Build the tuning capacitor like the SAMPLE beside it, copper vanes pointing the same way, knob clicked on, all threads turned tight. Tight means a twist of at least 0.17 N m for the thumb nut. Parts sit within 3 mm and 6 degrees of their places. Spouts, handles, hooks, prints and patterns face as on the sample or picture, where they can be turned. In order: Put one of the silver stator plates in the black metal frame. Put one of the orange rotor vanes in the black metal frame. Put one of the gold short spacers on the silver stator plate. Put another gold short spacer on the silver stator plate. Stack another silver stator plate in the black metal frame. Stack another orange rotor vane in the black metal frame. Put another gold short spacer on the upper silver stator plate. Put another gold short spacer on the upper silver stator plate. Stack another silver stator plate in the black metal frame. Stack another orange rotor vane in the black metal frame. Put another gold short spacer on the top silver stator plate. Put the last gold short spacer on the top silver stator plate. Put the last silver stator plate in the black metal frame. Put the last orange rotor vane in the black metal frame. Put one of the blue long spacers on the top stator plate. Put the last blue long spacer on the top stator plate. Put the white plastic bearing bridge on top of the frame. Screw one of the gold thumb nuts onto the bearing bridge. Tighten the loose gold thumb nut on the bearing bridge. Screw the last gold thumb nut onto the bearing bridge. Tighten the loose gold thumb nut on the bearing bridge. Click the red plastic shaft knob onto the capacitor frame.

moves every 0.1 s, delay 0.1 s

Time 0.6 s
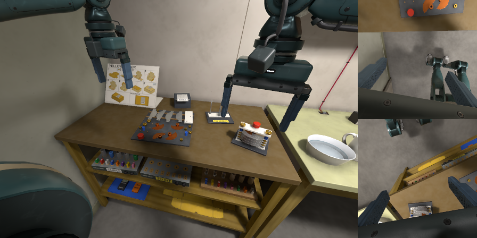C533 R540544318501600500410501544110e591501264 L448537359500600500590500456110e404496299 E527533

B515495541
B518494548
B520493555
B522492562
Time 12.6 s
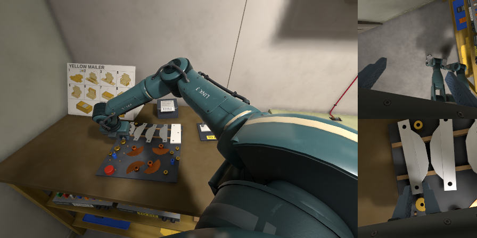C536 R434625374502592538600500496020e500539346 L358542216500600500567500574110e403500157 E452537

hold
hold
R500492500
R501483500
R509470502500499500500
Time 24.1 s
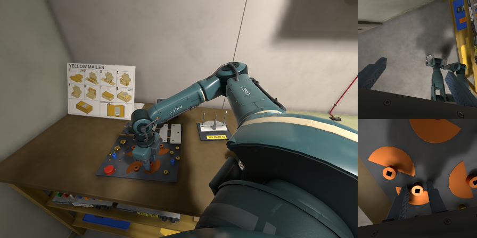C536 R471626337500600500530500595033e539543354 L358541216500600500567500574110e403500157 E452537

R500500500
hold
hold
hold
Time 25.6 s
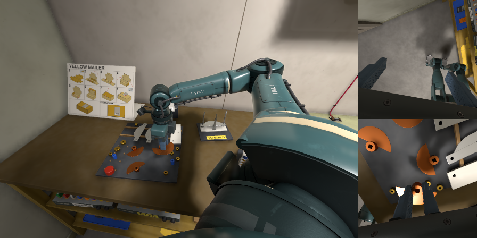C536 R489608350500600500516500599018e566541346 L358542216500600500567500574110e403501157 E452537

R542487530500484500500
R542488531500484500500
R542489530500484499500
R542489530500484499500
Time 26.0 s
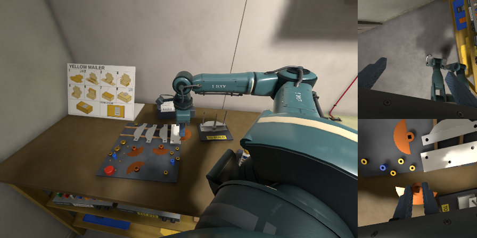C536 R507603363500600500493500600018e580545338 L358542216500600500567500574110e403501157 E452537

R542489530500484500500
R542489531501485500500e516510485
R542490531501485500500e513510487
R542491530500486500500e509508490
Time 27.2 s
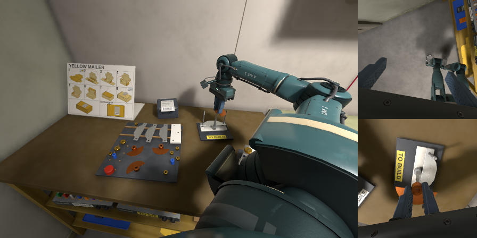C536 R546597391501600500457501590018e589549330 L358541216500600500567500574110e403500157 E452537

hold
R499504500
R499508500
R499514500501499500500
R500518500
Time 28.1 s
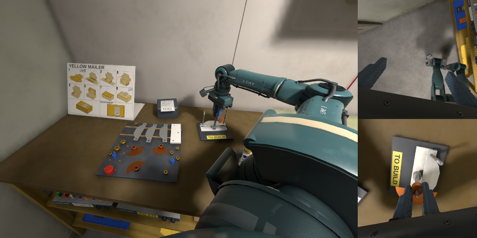C536 R545609391501600501456500590018e589549329 L358541216500600500567500574110e403500157 E452537

R500521500
R500517500
R500511500
R500507500
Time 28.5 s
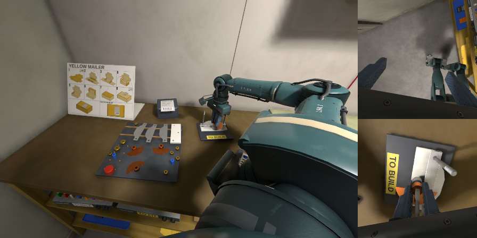C536 R545618390501600501456500590018e589549330 L358541216500600500567500574110e403500157 E452537

hold
R500501500
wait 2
R500501500500500500510
R500500500500500500508
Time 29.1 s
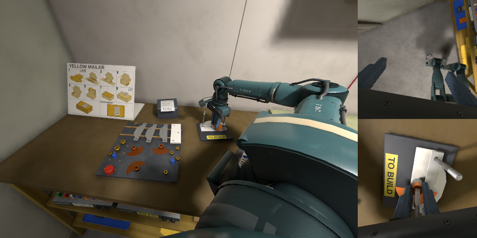C536 R545619391501600501456500590018e589549330 L358541216500600500567500574110e403500157 E452537

R500492500
R500481500
R500466500e502505496
R499454499
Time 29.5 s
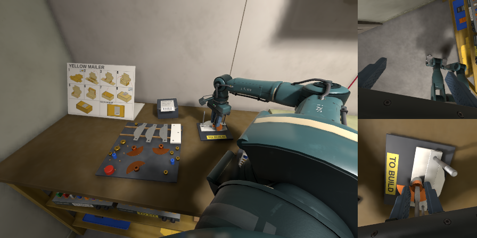C536 R545614390501600501456500590026e590549329 L358541216500600500567500574110e403500157 E452537

R493449495
R485453489500499500503
R472467480499496501500
R461481472498493503500
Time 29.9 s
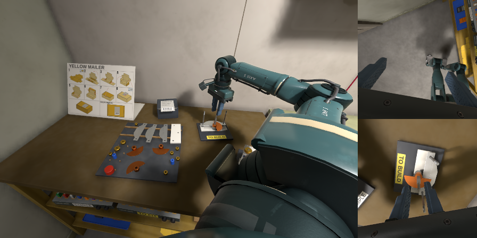C536 R541594388500600502455499589029e589549330 L358542216500600500567500574110e403500157 E452537

R455492468497490504500
R454497468496488505500
R454500468496488505500
R454503468496488505500
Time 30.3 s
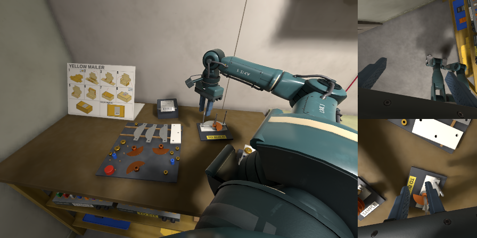C536 R522590374495600497442500582029e585547334 L358542216500600500567500574110e403500157 E452537

R455511468496488505500
R458520470495488505500
R466532475495488504500
R474542481496489504500
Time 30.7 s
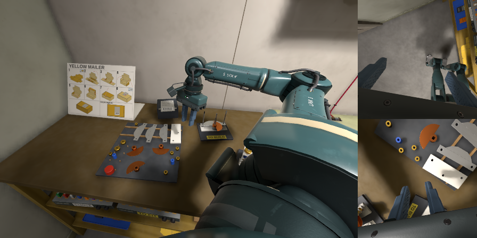C536 R504596361489599489429500570029e579544339 L358542216500600500567500574110e403500157 E452537

R484545489497492503500
R492540495498496502500e491499506 Le500500500
R497529498
R499518500
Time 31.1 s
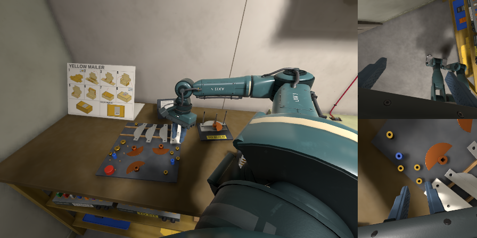C536 R498614357488598484422501563029e574544342 L358542216500600500567500574110e403500157 E452537

R501509500
hold
R500500500
hold
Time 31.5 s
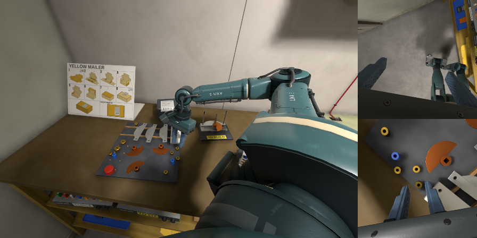C536 R498617357487598484422500563029e574544342 L358542216500600500567500574110e403500157 E452537

R500501500
R500504501
R499508501
R499510500
R500511500
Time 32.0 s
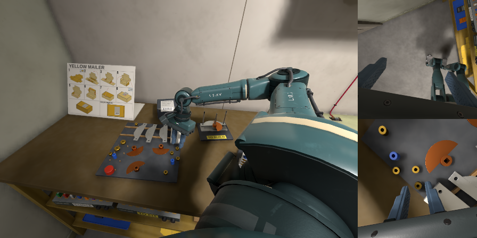C536 R497620357488598484422500563029e573545343 L358542216500600500567500574110e403500157 E452537

R500511500
R500511500
R500508500
R500505501
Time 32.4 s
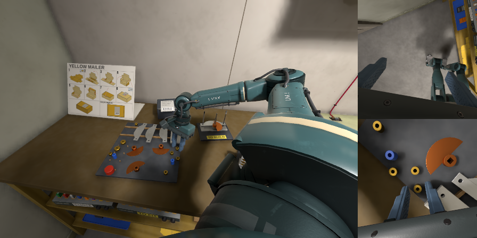C536 R498624357487598484422500563029e572545343 L358542216500600500567500574110e403500157 E452537

hold
R500501500
R500500499500499500478
hold
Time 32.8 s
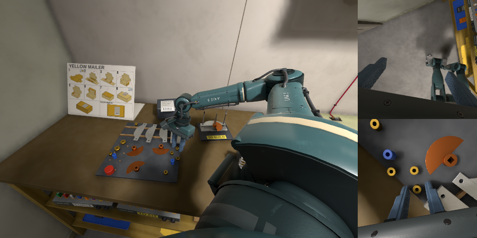C536 R498625357487598484422500563024e572545343 L358542216500600500567500574110e403500157 E452537

hold
hold
hold
hold
R500492500
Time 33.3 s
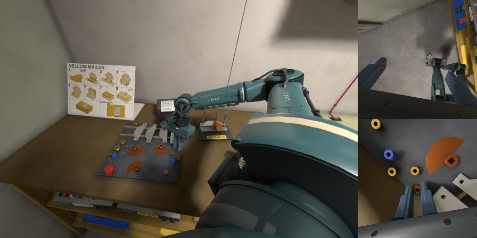C536 R498625357488598484422500562014e572545343 L358542216500600500567500574110e403500157 E452537

R501481502
R508469510500498500500
R517462520500495500500
R525464529500490500500
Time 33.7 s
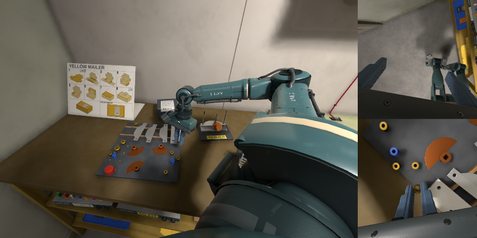C536 R501613361488598484420500560014e576545341 L358542216500600500567500574110e403500157 E452537

R531468535500485500500
R534473538500483500500
R535477540500482500500
R535480541500482500500
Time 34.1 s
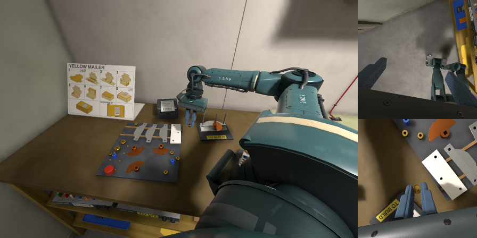C536 R515601377491598481408500540014e578544339 L358542216500600500567500574110e403500157 E452537

R535483540500483499500
R532487537501487499500
R528493532501492499500
R519501522
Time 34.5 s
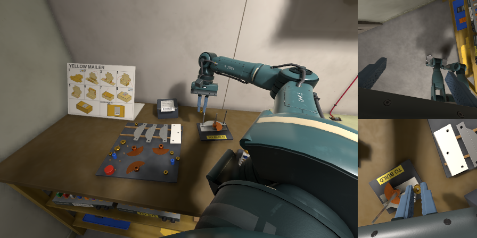C536 R528595392496598480402500522014e575543341 L358542216500600500567500574110e403500157 E452537

R510506512e495496502
R504505505
R500502502
R500501501500500500500
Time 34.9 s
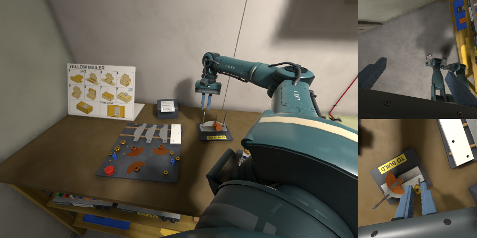C536 R531598395496598480402501521014e574543342 L358542216500600500567500574110e403501157 E452537

hold
R500500500
hold
R499501499
R499502500500499500500
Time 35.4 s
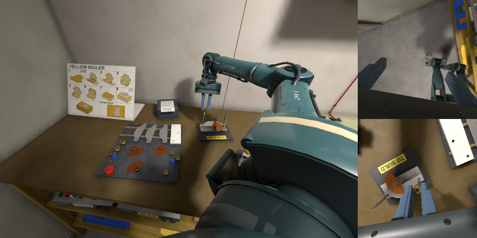C536 R531598395496598480402501521014e574543342 L358542216500600500567500574110e403501157 E452537

R500504500
R500505500
R500506500
R500506500
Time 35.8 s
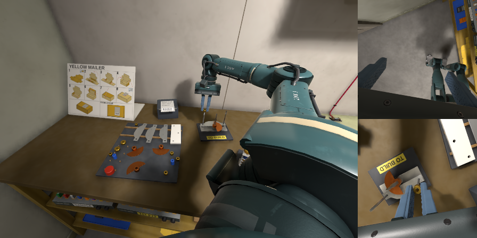C536 R531600395497598480402501520014e574543342 L358542216500600500567500574110e403501157 E452537

R500505500
R500505500
R500505500
R500506500
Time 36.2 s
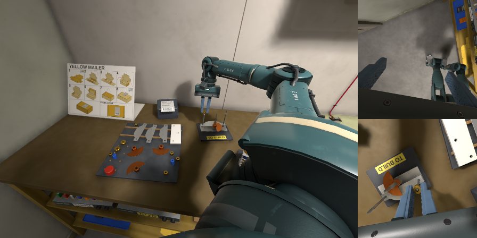C536 R531602395497598480402501520014e574543342 L358542216500600500567500574110e403501157 E452537

R500506500
R500505500
R500505500
R499505500
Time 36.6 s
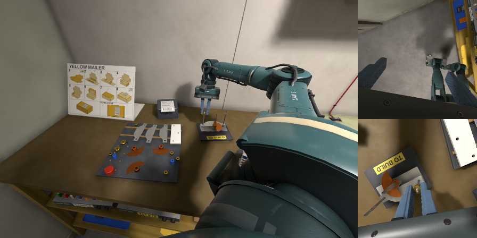C536 R531604395497598480402501520014e573543342 L358542216500600500567500574110e403501157 E452537

hold
R500501500
hold
hold
R500506500
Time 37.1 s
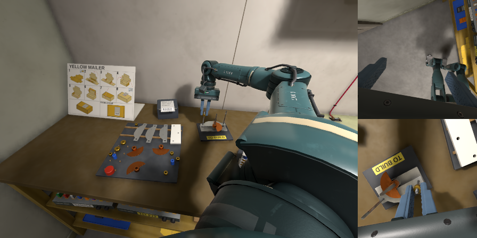C536 R531605395497598480402501520014e573544343 L358542216500600500567500574110e403501157 E452537

R500512500
R500517500
R500519500
R500520500
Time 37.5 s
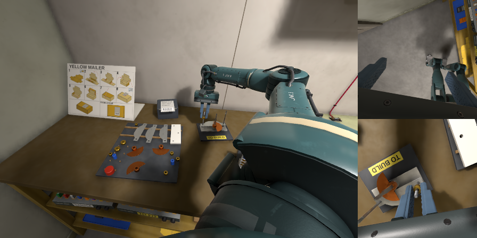C536 R531612395497598480402501520014e573544343 L358542216500600500567500574110e403501157 E452537

R500519500
R500516500
R500513500500501500500
R500509500
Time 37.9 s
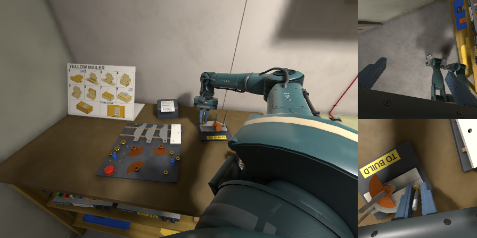C536 R531619395497598480402501521014e571546344 L358542216500600500567500574110e403501157 E452537

R500506500
R500503500
hold
hold
R500500500500500500510
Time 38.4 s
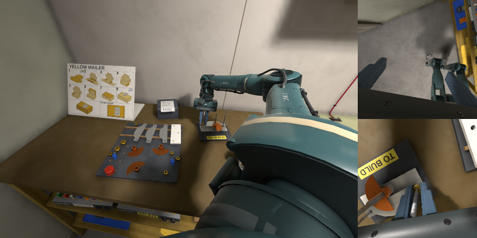C536 R531620395496598480402501521014e571546344 L358542216500600500567500574110e403501157 E452537

R500499500500500500507
R500493500
R500484500
R500471500
